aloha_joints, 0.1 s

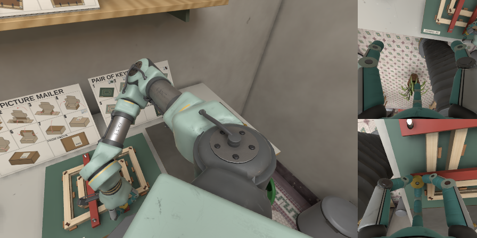R joints 84 41 -122 133 -143 81 -30, 319 -185 70, 0 0 -100, 28 -96 0, 22, tips 0 -19 146, 16 10 145, -16 11 146. L joints 108 27 -94 108 -108 109 -45, 444 86 345, 0 0 -100, 0 -100 0, 142, tips 0 82 147, 71 -41 147, -71 -41 147. Torso joints 508. Base. Head -65 44. Camera 61 -75 686, 30 -65 -70, -91 -42 0
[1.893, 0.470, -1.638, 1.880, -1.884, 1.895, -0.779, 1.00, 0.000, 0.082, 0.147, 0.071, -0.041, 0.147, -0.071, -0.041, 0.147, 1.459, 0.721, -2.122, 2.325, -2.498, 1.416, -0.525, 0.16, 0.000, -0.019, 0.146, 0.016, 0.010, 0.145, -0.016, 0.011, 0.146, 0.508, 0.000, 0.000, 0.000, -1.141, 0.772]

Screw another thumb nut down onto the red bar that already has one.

[1.897, 0.469, -1.637, 1.880, -1.882, 1.898, -0.780, 1.00, 0.000, 0.082, 0.147, 0.071, -0.041, 0.147, -0.071, -0.041, 0.147, 1.357, 0.761, -1.979, 2.330, -2.544, 1.547, 0.004, 0.05, 0.000, 0.006, 0.132, -0.012, -0.007, 0.125, 0.012, -0.007, 0.125, 0.506, 0.000, 0.000, 0.000, -1.141, 0.772]
